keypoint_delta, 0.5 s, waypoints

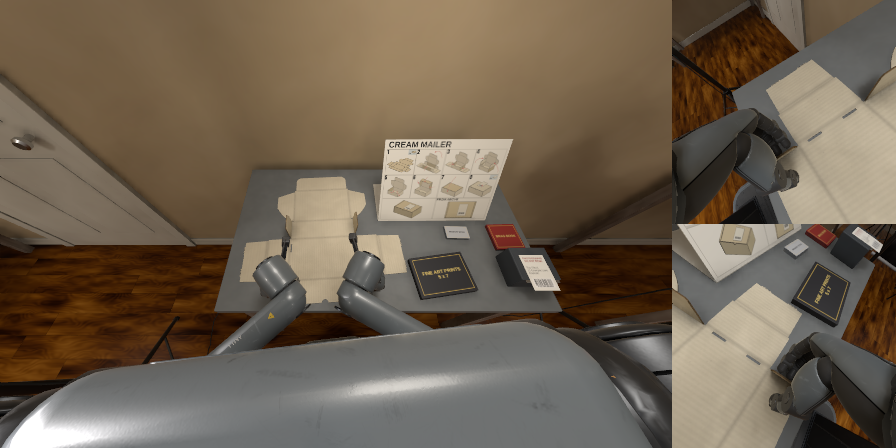R 68 677 223, -45 89 12, 89 43 12, 32, tips 17 23 124, 26 72 125, 6 71 124, -15 71 121. L -145 679 211, 42 89 18, 90 -43 -1, 33, tips 17 -22 124, 26 -73 125, 6 -71 125, -15 -71 121. Base. Head -6 58. Camera 1523, 0 85 53, 100 0 0

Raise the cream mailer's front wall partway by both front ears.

R518522464522483584500462592t500506500i500492500m500493500r500491500 L486521462468485581491463592t500493500i500508500m500507500r500510500
